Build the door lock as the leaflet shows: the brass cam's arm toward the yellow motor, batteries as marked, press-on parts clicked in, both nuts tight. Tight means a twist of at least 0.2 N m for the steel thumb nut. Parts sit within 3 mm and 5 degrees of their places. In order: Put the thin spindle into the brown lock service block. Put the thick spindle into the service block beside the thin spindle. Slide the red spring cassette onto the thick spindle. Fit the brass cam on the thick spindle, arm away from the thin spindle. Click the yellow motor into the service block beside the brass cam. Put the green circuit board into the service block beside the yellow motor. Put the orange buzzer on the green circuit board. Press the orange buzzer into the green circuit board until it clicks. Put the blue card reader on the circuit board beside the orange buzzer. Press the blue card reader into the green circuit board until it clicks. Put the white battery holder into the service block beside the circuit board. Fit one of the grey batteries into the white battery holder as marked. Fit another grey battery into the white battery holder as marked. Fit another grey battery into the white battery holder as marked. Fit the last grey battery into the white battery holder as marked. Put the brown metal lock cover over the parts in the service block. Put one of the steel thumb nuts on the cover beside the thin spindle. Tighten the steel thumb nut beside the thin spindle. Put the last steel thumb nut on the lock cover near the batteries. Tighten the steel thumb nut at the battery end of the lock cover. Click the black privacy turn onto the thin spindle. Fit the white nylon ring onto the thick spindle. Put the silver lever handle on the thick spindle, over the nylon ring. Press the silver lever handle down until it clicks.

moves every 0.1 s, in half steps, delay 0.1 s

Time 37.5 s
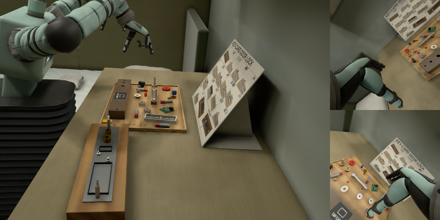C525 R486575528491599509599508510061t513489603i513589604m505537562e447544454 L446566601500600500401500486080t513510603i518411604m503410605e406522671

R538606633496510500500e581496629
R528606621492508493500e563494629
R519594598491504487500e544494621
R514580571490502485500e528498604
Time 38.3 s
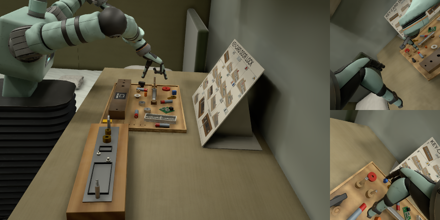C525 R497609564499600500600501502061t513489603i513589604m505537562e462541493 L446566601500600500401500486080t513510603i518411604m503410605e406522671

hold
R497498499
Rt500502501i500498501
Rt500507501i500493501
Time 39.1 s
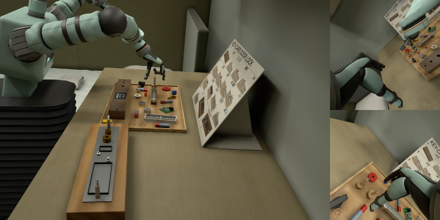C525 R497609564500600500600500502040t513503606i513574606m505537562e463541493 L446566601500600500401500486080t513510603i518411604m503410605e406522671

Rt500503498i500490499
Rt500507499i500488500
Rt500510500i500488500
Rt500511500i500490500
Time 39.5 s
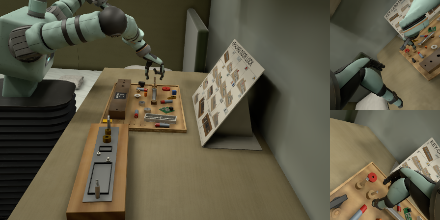C525 R497609564500600500600500502026t513510605i513561605m505537562e463541493 L446566601500600500401500486080t513510603i518411604m503410605e406522671

Rt500511500i500495500
Rt500510500i500497500
Rt500510498i501488497
Rt499500500i500499500
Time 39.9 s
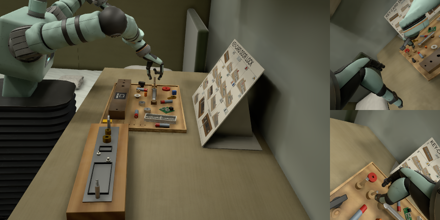C525 R497609564500600500600500502010t513523604i513553605m505537562e463541493 L446566601500600500401500486080t513510603i518411604m503410605e406522671

Rt500503499i500498499
Rt502520493i503484493m500500498
Rt500500501i499503501m501500500
Rt499495502m500500501
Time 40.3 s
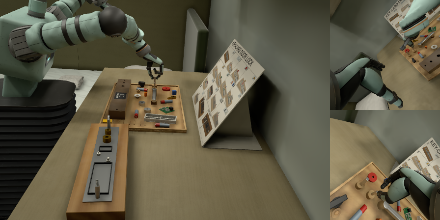C525 R497609564500600500600500502000t514533602i516544602m505537561e463541493 L446566601500600500401500486080t513510603i518411604m503410605e406522671

hold
hold
hold
R497496499
R495494498
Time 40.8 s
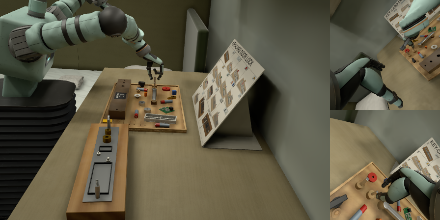C525 R497609564500600500600500502010t512523605i513554605m505537563e462541493 L446566601500600500401500486080t513510603i518411604m503410605e406522671

hold
hold
hold
R499506498
R499516498498500501500
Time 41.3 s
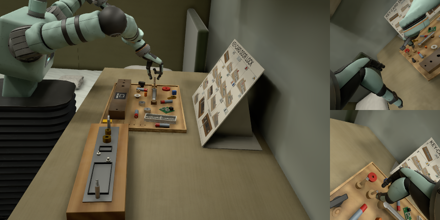C525 R497609564500600500600500502010t512523605i513555605m505537563e463541493 L446566601500600500401500486080t513510603i518411604m503410605e406522671

R497520499
R497520499
R496514497
R498508496
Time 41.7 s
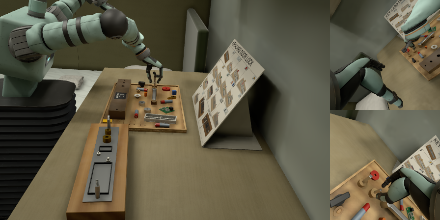C525 R497614564499600499600501502010t512523605i513555605m505537563e463544494 L446566601500600500401500486080t513510603i518411604m503410605e406522671

hold
hold
R497498499
hold
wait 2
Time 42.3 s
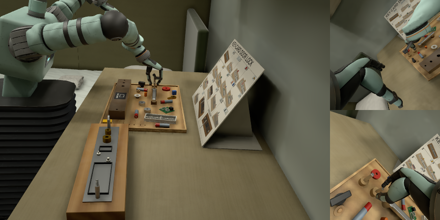C525 R497615564499600499600501502010t512523605i513555605m505537563e463544494 L446566601500600500401500486080t513510603i518411604m503410605e406522671

hold
Rt500507500i500495500
hold
Ri501494500
Rt501503499i501497499
Rt501507498i501493498m500500498
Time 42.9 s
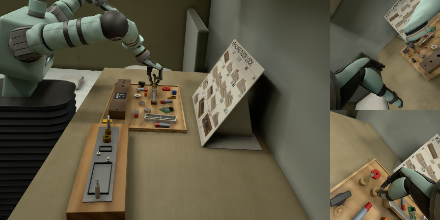C525 R497615564499600499600501502000t513530605i514549605m505537563e463544494 L446566601500600500401500486080t513510603i518411604m503410605e406522671

Rt500502500i500498500m500499500
Rt500505499i500495499m500500499
Rt501508497i502491497m500500497
Rt501509497
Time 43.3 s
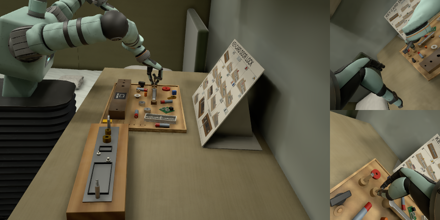C525 R497615564499600499600501502000t513532604i514547605m505537561e463544494 L446566601500600500401500486080t513510603i518411604m503410605e406522671

Rt501509497i502491497
Ri501491497m500500497
hold
Rm500500497
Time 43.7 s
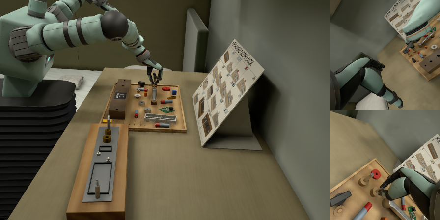C525 R497615564500600499600501502000t513532604i514546605m505537557e463544494 L446566601500600500401500486080t513510603i518411604m503410605e406522671

hold
Rm500500498
Rt502508497
hold
hold
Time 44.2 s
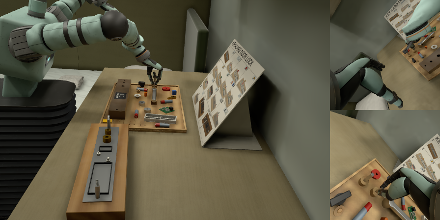C525 R497615564500600499600500502000t513532604i514546605m505537555e463544494 L446566601500600500401500486080t513510603i518411604m503410605e406522671

hold
Rt501509497
Rt500509497
hold
hold
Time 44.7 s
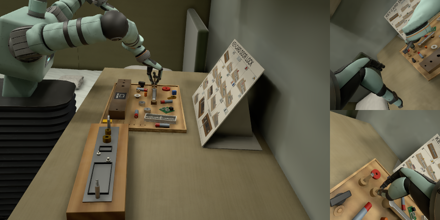C525 R497615564500600499600500502000t513532604i514546605m505537555e463544494 L446566601500600500401500486080t513510603i518411604m503410605e406522671

hold
hold
R497482499
R497468499
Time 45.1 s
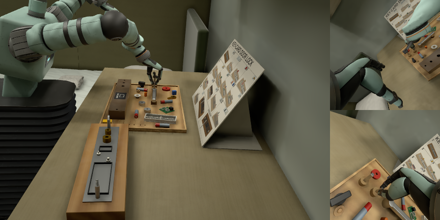C525 R497615564499600499600501502000t513532604i514546605m505537555e463543494 L446566601500600500401500486080t513510603i518411604m503410605e406522671

R499464498
R497470499
R497482499
R500490500
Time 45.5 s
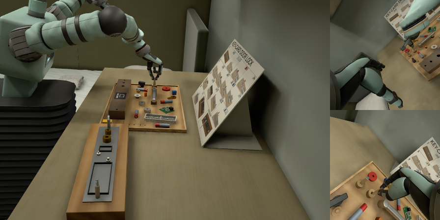C525 R496609564500600499600500502000t512532604i514546605m505537555e462540493 L446566601500600500401500486080t513510603i518411604m503410605e406522671

hold
hold
hold
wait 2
R496478497500502500500
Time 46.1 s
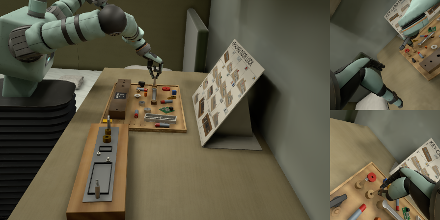C525 R497608564499600499600501502000t512532604i514546605m505537555e462540493 L446566601500600500401500486080t513510603i518411604m503410605e406522671

R495462491500506500500
R490466471500520500500
R484478447500538500500
R478482421500558500500
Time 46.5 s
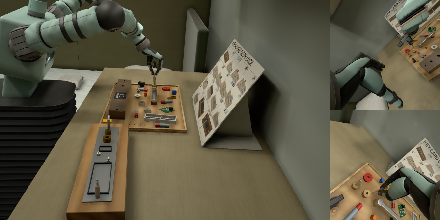C525 R495602560499600499600501491000t512532604i514546605m505537555e460535490 L446566601500600500401500486080t513510603i518411604m503410605e406522671

R473482399500574500500
R469482386498584501500
R468480379497590499500
R467480378497594499500
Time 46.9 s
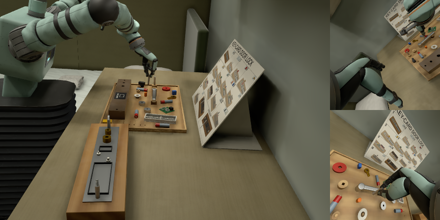C525 R490599537500600501579501439000t512532604i514546605m505537555e455529482 L446566601500600500401500486080t513510603i518411604m503410605e406522671

R466482376498594501500
R464482377496592502500
R464480377496592502500e470504437
R467480378498594501500
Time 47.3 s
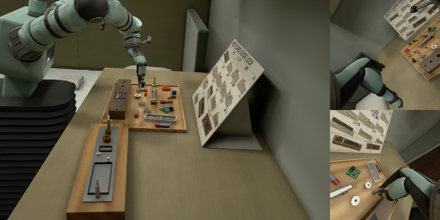C525 R483595511500600500521500402000t512532604i514546605m505537555e448528468 L446566601500600500401500486080t513510603i518411604m503410605e406522671

R466482376498594501500
R466480376498592501500
R465480379498592501500
R465480379496594502500
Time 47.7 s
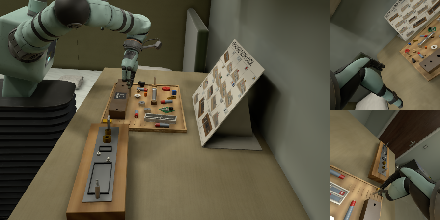C525 R476591484500600501453501412000t512532604i514546605m505537555e436530451 L446566601500600500401500486080t513510603i518411604m503410605e406522671

R465482379496592502500
R468482388498584501500
R472484400497576499500
R476492418498564501500
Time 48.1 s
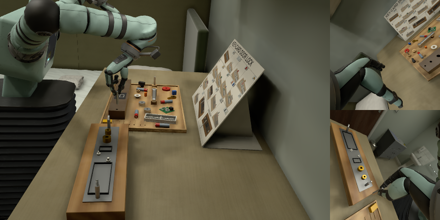C525 R469588459500600501409500460000t512532604i514546605m505537555e423534440 L446566601500600500401500486080t513510603i518411604m503410605e406522671

R481506436498548501500
R487530462496530500500
R494550483498514501500
R497548495
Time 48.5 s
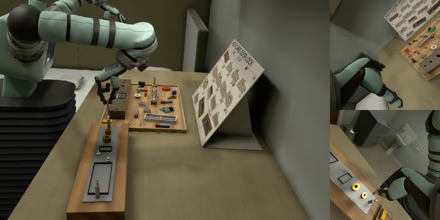C525 R466593447500600500400500490000t512532604i514546605m505537555e420539436 L446566601500600500401500486080t513510603i518411604m503410605e406522671

R498532501
R496512502499500498500
R496500502
R496496502
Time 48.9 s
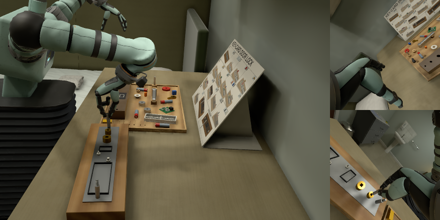C525 R466599446500600500400500491000t512532604i514546605m505537555e420540436 L446566601500600500401500486080t513510603i518411604m503410605e406522671

hold
hold
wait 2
R497494504
hold
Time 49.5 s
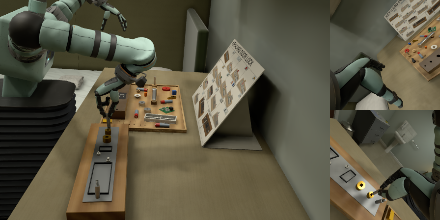C525 R466599446500600500400500491000t512532604i514546605m505537555e420540436 L446566601500600500401500486080t513510603i518411604m503410605e406522671

hold
hold
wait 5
R501506502496516506500
R502512504495528512500
